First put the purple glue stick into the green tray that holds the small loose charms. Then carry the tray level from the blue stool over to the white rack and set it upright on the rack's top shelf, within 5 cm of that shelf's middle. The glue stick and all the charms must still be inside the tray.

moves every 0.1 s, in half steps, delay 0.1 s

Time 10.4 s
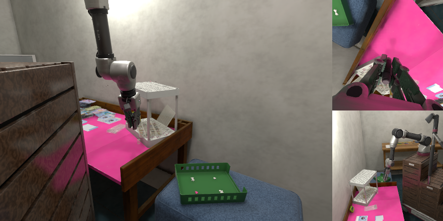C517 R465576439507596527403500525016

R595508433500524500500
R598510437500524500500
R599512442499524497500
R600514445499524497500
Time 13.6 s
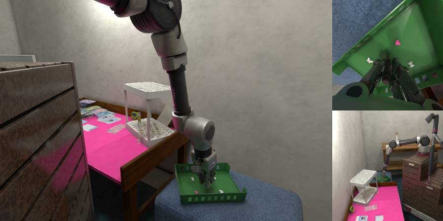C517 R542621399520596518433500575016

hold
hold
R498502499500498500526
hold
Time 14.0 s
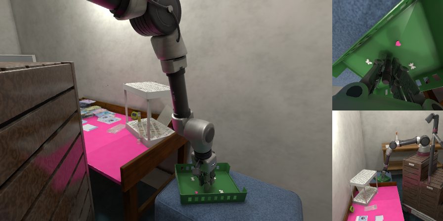C517 R542622399520596518433500574016

R498502499500500500500
hold
hold
hold
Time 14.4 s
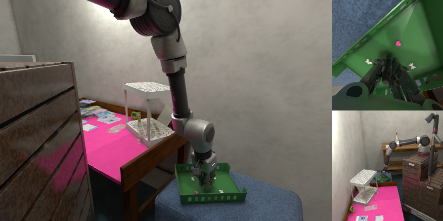C517 R542622399520596519433500574017

R498500499
hold
R498492499
R498478499497500501500
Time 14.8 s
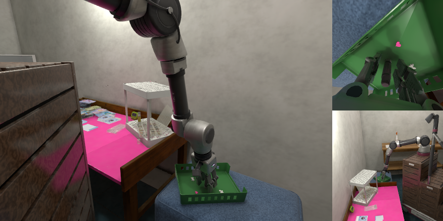C517 R542623399520596518433500574042

R498456499494500506500
R498428499488500511500
R498408496484502518500
R501418484486512517500
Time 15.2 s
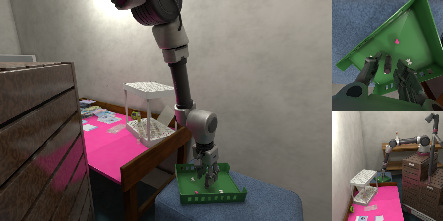C517 R542613398515598513433501574042

R502444471492522516500
R502474463494530513500
R504488467496534509500
R503498469497536508500
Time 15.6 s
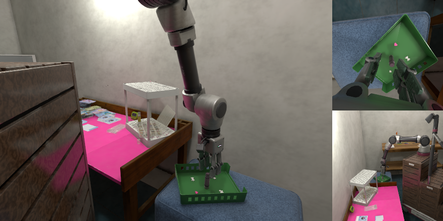C517 R542603393506600506446499584042

R503498469498536506500
R503500466497536505500
R504500467497536505500
R503500469497536505500
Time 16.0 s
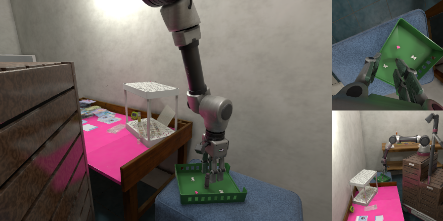C517 R543604386503600503470498595042

R503500469497532505500
R503500473498524503500
R501498479499516502500
R501498487499508502500
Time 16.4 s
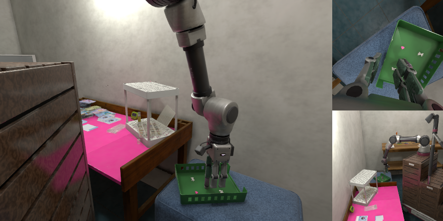C517 R544604381500600501491499600042

R501498491500504500500
R500498496500502500500
R498496499
hold
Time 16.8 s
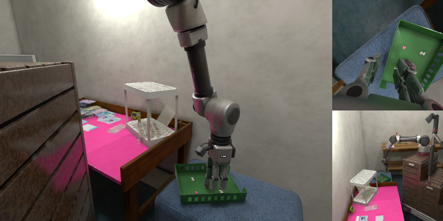C517 R544605379500600500494500600042

hold
R500510500
R498526499
R498544499
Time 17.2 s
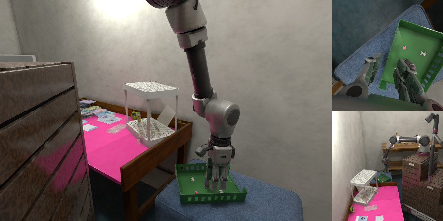C517 R544606379500600500494500600042

R498554499
R498558499
R498554499
R500544500
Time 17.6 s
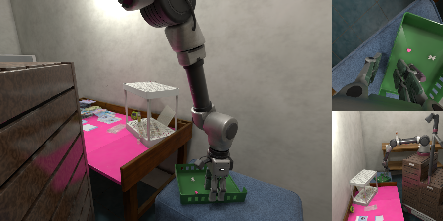C517 R544618379500600500494500600042

R500532500
R500514500
R498502499
hold
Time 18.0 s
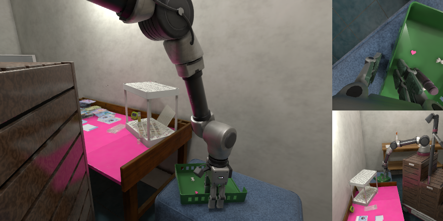C517 R544624379500600500494500600042

R498496499500500500460
R500496500500500500460
R500496500500500500460
hold
R498498499500500500461
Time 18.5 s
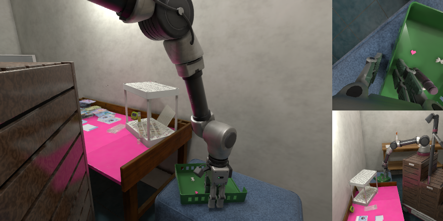C517 R544624379500600500494500600031

hold
hold
hold
hold
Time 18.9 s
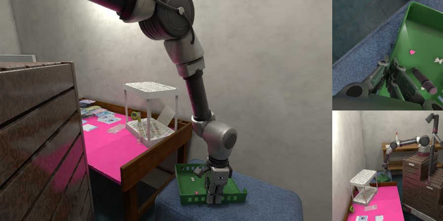C517 R544624379500600502494498600003

hold
R500484500500500500500
R500470500503500499500
R499456502507500500500
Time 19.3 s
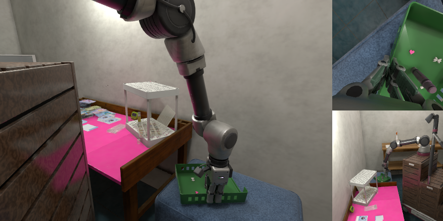C517 R544623379500600503494497600003

R499444502512500500500
R502432501512500500500
R502428501
R500440500
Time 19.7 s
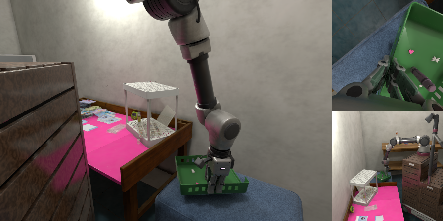C517 R544612379500600508493492599003

R500458500
R500474500
R500482500
hold
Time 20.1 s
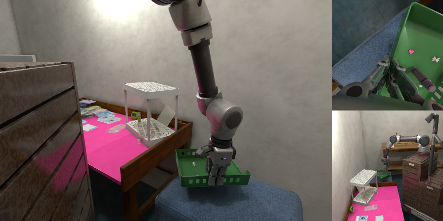C517 R544604379500600508494492599003

hold
hold
R500494500504500500500
R500492500
R500480500
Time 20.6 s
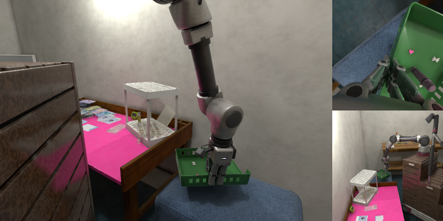C517 R544604379500600509494491599003

R499466502
R495442508503502499500
R486422517503504499500
R476404530502508501500
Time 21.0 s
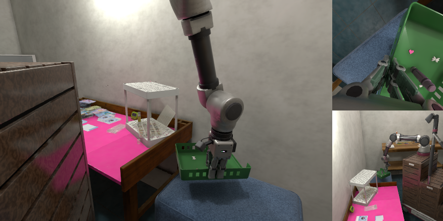C517 R543596380500600509494491599003

R470398540502510501500
R466394545502512501500
R466394545502514501500
R466394545502516501500
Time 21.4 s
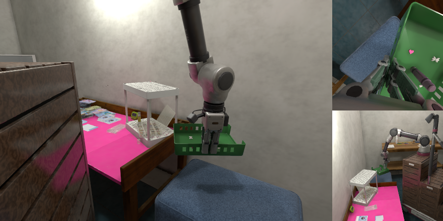C517 R537576388501600509502491600003

R466396545502516501500
R465396544502516501500
R465394544502518501500
R466394545502518501500
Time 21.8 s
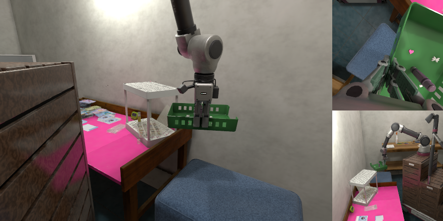C517 R530555398502600509515491599003

R465396547502518501500
R461398549503520499500
R459402552503522499500
R454412561504524500500
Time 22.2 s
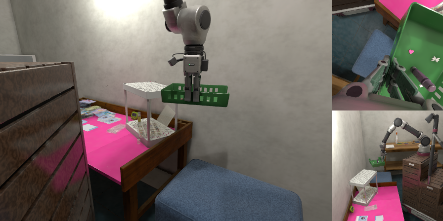C517 R523534408503600508529491595003

R448422569503524502500
R441436576502524501500
R437450583503524499500
R432468587503522499500
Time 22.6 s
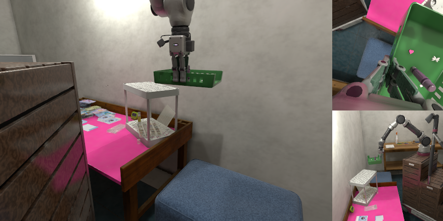C517 R512520423504600507546492588003

R431480589503522499500
R430492590503520499500
R430498590504520500500
R430500590504520500500
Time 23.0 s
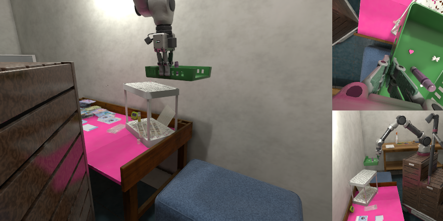C517 R498517442506600506560492580003

R430498590504520500500
R430498590504518498500
R431498589504516498500
R430498590503516499500
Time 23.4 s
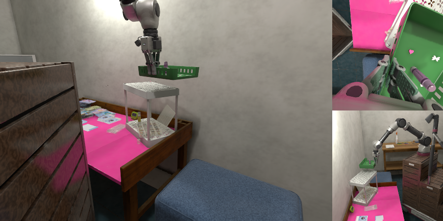C517 R483518461507600505571492570003

R430498590504516500500
R430500590503514499500
R431500589504512498500
R432504587504512498500
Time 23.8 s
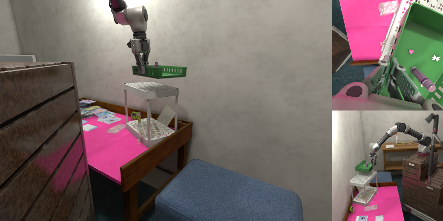C517 R469519480507600504579492561003

R437510583504510498500
R451528566503508499500
R465544544
R483548522
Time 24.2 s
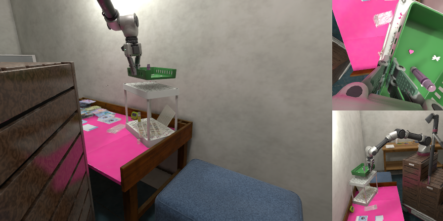C517 R457524496507600504583492555003

R494540510504500498500
R499532502
R498526499
R499520497
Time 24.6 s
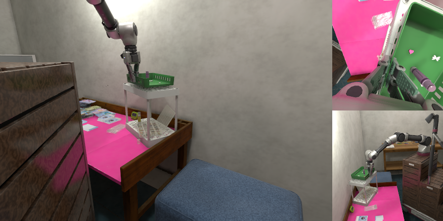C517 R455534498507600505583491555003

R501516498
R501506498
R499502497
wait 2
R499504497498500499536
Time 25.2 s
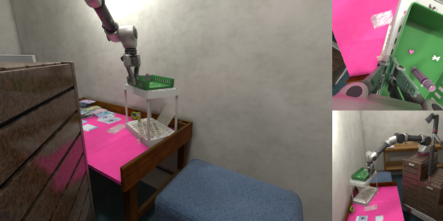C517 R455536498507600505583491555003

hold
hold
R499504497501500498500
hold
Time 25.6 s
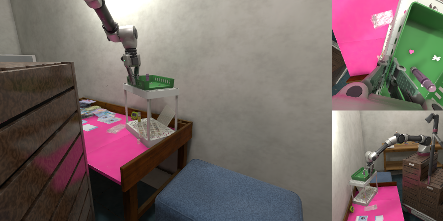C517 R456537498507600504583492555012

hold
R499486497
R499470497
R499442497
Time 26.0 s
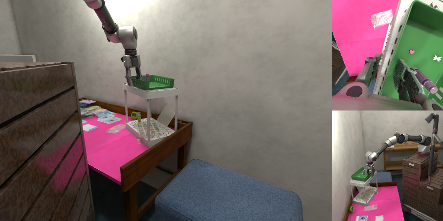C517 R456537498508600505583491555042

R499416494
R494400480500500500515
R489400455
R484412433500500500532
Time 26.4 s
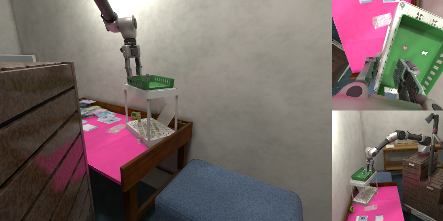C517 R455522497508600505583491555042

R482428422
R483446427498500499537
R487464446
R490480467
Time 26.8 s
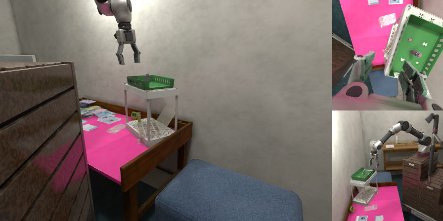C517 R452507483508600506583490555079

R495490485
hold
hold
hold
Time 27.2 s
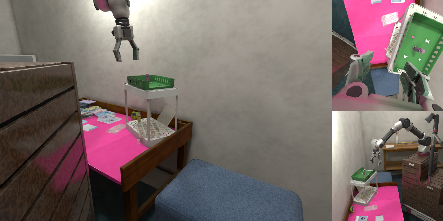C517 R451505479508600505583490555080

hold
hold
R497498498
hold
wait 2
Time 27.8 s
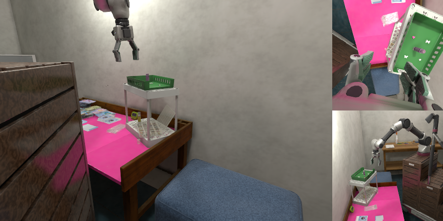C517 R451505479508600505583491555080

hold
hold
hold
hold
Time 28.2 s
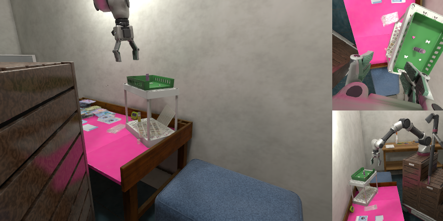C517 R451505479508600505583491555080

hold
hold
hold
hold
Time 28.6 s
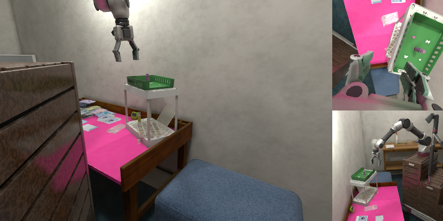C517 R451505479508600505583491555080

done
